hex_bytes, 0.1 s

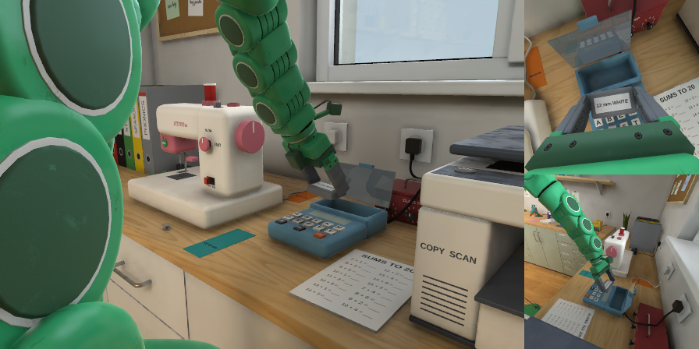R 133 218 792, 46 84 28, 54 -1 -84, 79. Camera 335, 0 24 97, 100 2 0

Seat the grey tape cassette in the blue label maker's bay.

88A7FB85283F7AC78836A
